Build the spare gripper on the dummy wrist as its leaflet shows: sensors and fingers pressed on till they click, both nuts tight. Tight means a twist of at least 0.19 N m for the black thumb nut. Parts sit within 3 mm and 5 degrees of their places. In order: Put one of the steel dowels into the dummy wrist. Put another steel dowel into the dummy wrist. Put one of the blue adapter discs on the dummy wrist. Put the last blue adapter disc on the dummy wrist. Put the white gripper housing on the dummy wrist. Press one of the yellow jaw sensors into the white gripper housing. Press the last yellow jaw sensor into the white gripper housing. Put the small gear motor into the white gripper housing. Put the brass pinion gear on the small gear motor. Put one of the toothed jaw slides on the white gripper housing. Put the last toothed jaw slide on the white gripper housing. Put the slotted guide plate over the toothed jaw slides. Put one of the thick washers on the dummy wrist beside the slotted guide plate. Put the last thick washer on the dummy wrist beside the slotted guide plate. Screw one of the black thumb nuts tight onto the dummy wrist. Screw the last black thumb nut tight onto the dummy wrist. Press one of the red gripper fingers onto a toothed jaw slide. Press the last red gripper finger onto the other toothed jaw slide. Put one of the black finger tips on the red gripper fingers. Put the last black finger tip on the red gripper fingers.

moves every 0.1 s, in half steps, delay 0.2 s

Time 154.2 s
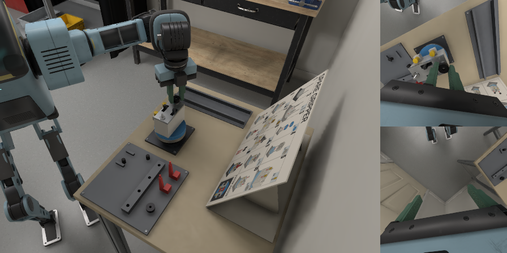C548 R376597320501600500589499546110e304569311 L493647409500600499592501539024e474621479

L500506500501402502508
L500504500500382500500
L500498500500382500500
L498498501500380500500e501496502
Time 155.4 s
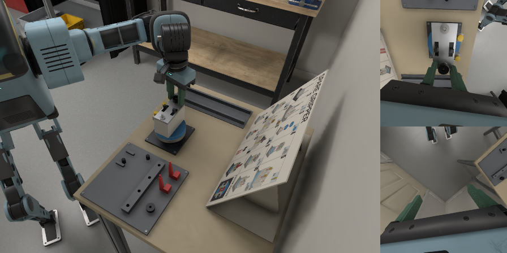C548 R376597320501600500589499546110e304569311 L493648409499600500413500550032e474621479

L500500500500380500500
L500500500500380500500
L500498500500380500500
L500500500500380500500
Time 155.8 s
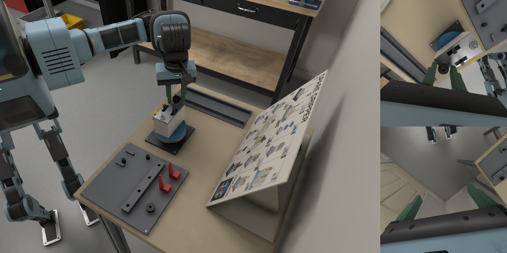C548 R376597320501600500589499546110e304569311 L493648409499600500407499464032e474621479

L500500500500382500500
Re500502500 L500500500500382500500e499494503
L500500500500380500500
L500502500500380500500
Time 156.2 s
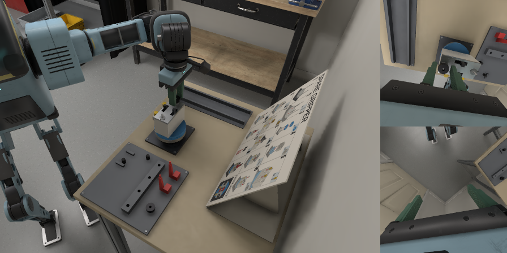C548 R376597320501600500589499546110e304569311 L493648409499600499469499405032e474620479

L500500500500380500500
L500500500500380500500
L500500500500380500500
L500500500500382500500e498496501
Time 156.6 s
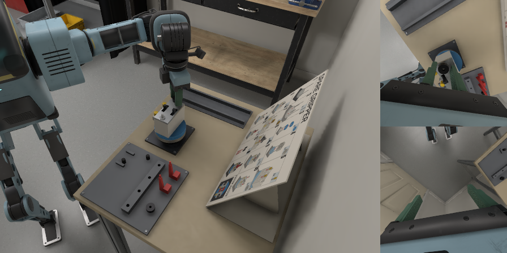C548 R376597320501600500589499546110e304569311 L493648409499600499554500416032e474621479

L500500500500390500500
L500500500500430500500
L500500500500472500500
hold
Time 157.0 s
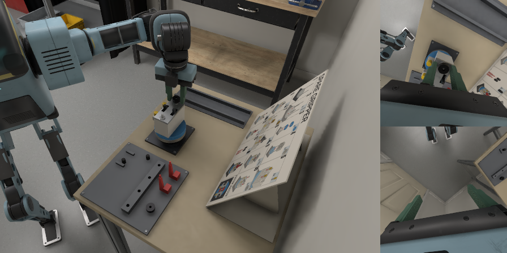C548 R376597320501600500589499546110e304569311 L493648409500600499598500482032e474620479

hold
L500500500500550500482
L500500500500600500500
L500502500500618500500
